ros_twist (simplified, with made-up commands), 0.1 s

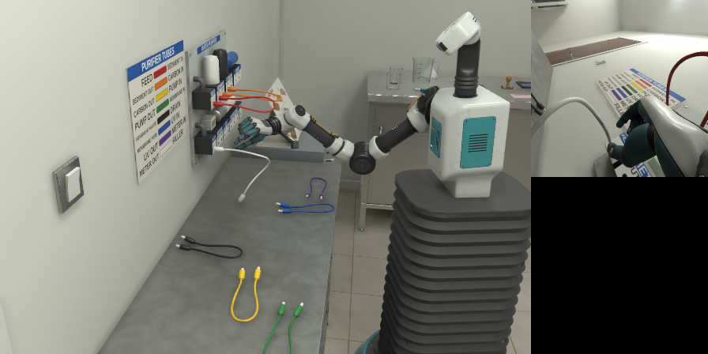R 684 -205 1046, 82 32 -47, 14 69 71, 16, tips 15 25 124, 15 69 125, 6 43 73, -10 41 64, -22 40 58. Base. Camera 679 1496 1668, -5 -92 -40, -100 5 0

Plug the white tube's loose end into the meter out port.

twist: {linear: {x: -0.013, y: 0.002, z: -0.001}, angular: {x: 0.00, y: 0.00, z: 0.00}}
gripper: {position: 0.016}
thumb: {thumb_x: 0.000, thumb_y: 0.000, thumb_z: 0.000}
index: {index_x: 0.000, index_y: 0.000, index_z: 0.000}
middle: {middle_x: 0.000, middle_y: 0.000, middle_z: 0.000}
ring: {ring_x: 0.000, ring_y: 0.001, ring_z: 0.009}
little: {little_x: 0.000, little_y: 0.000, little_z: 0.000}
cmd_vel: {linear: {x: 0.000, y: 0.000}, angular: {z: 0.00}}
